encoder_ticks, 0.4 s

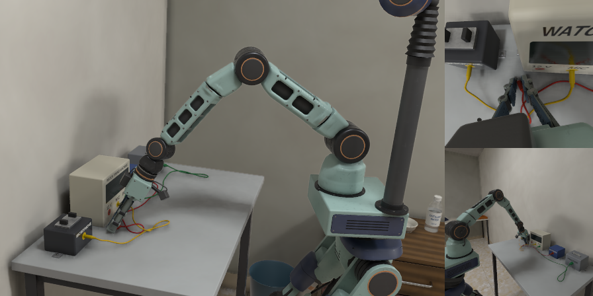R joints -4 50 -5 93 29 10 -30, 702 9 24, 48 3 -88, 6 -100 0, 17. Torso joints 345. Base. Camera 451 1368 727, -4 -95 -31, -100 3 6
2002,2616,1988,3104,2383,2158,1712,17,345,0,0,2048

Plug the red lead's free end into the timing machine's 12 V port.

2012,2603,2002,3134,2382,2140,1706,17,344,0,0,2048
